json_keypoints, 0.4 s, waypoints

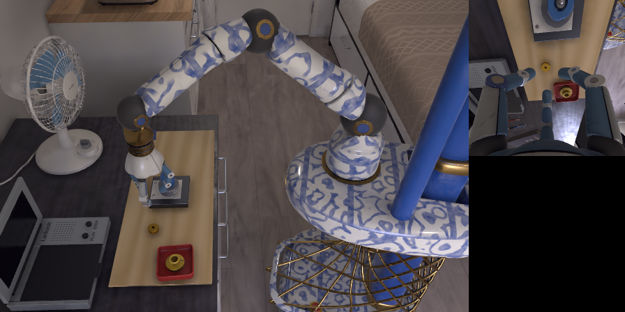R 560 221 134, 1 0 -100, -93 37 -1, 43, tips 0 -30 146, 26 15 146, -25 15 146. Base. Camera 211 856 911, 15 -71 -69, -98 -20 -1
{"arm": {"points": [558.8, 220.9, 254.5, 589.1, 209.1, 134.7, 530.4, 232.7, 134.2], "thumb": [0.0, -29.7, 146.3], "index": [25.9, 14.8, 146.1], "middle": [-25.4, 14.8, 146.5]}, "base": [0.0, 0.0, 0.000]}

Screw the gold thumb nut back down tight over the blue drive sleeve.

{"arm": {"points": [560.1, 246.2, 197.7, 590.8, 235.0, 78.0, 532.4, 258.4, 77.4], "thumb": [0.0, -29.2, 146.2], "index": [25.9, 14.2, 146.1], "middle": [-25.5, 14.8, 146.4]}}
